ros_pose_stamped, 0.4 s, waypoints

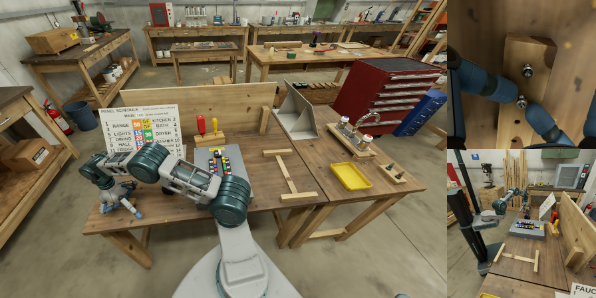R 620 240 16, 0 0 -100, -35 94 0, 18, tips 0 -18 127, 124 0 138, 0 19 127, -124 0 138. Base. Head -38 43. Camera 5 112 754, 58 -45 -68, -61 -79 0
pose: {position: {x: 0.6202, y: 0.2396, z: 0.0159}, orientation: {x: -0.175, y: 0.985, z: 0.001, w: 0.002}}
gripper: {position: 0.0177}
thumb: {thumb_x: 0.0000, thumb_y: -0.0182, thumb_z: 0.1268}
index: {index_x: 0.1237, index_y: 0.0000, index_z: 0.1384}
middle: {middle_x: 0.0000, middle_y: 0.0185, middle_z: 0.1267}
ring: {ring_x: -0.1237, ring_y: 0.0000, ring_z: 0.1384}
base: {forward: 0.0000, left: 0.0000, turn_left: 0.000}
head: {pan: -0.658, tilt: 0.749}

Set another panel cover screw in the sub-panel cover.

pose: {position: {x: 0.6200, y: 0.2399, z: 0.0148}, orientation: {x: -0.175, y: 0.985, z: 0.001, w: 0.002}}
gripper: {position: 0.0061}
thumb: {thumb_x: 0.0000, thumb_y: -0.0112, thumb_z: 0.1275}
index: {index_x: 0.1236, index_y: 0.0000, index_z: 0.1386}
middle: {middle_x: 0.0000, middle_y: 0.0124, middle_z: 0.1275}
ring: {ring_x: -0.1234, ring_y: 0.0000, ring_z: 0.1382}
